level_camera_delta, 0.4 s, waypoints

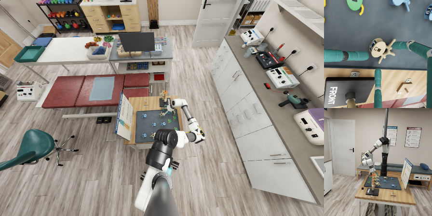R 31 1170 556, -37 93 5, -92 -37 13, 57, tips 0 -25 168, 35 20 200, -35 20 200. Base. Head -69 61. Camera 2031, 0 88 47, 100 0 0

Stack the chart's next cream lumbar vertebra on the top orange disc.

R501545499500501500501t500500500i500500499m500500500
